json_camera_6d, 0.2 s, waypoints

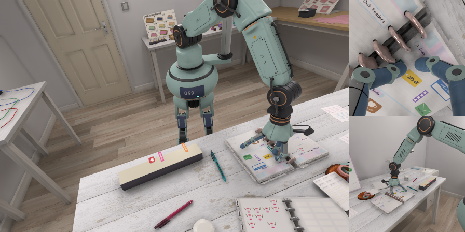R 384 145 658, 16 85 50, -78 42 -46, 79, tips 0 -9 145, 18 10 147, -98 57 127. Base. Camera 1353, -14 -77 -62
{"arm": {"position": [0.384, 0.145, 0.658], "rotation": [0.600, 0.314, -0.736, -0.784, 0.417, -0.460], "gripper": 0.079, "thumb": [0.000, -0.009, 0.145], "index": [0.018, 0.010, 0.147], "middle": [-0.098, 0.057, 0.127]}, "base": [0.000, 0.000, 0.000]}

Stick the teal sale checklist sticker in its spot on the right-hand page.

{"arm": {"position": [0.380, 0.139, 0.669], "rotation": [0.603, 0.315, -0.733, -0.782, 0.418, -0.463], "gripper": 0.082, "thumb": [0.000, -0.014, 0.148], "index": [0.018, 0.010, 0.147], "middle": [-0.098, 0.057, 0.127]}, "base": [0.000, 0.000, 0.000]}
